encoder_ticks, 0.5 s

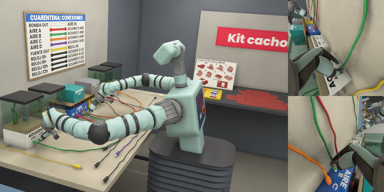R joints 90 47 -76 81 94 -48 -37, 668 -75 855, 58 -14 -80, -1 98 -18, 0, tips 15 33 105, 13 49 106, 6 37 54. L joints 68 68 -52 74 110 -53 -68, 689 346 861, 59 26 -77, -18 97 18, 8, tips 13 -25 104, 13 -54 105, 5 -36 61. Torso joints 166. Base. Camera -149 1313 1501, 30 -91 -30, -94 -33 7
3067,2583,1188,2971,3114,1502,1628,0,15,33,105,13,49,106,6,37,54,2822,2822,1457,2895,3296,1447,1280,8,13,-25,104,13,-54,105,5,-36,61,166,0,0,2048

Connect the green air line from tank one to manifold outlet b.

3065,2582,1188,2970,3114,1502,1626,0,13,39,102,15,40,103,6,37,54,2859,2868,1441,2952,3311,1424,1335,9,13,-24,104,12,-55,105,5,-36,62,166,0,0,2048
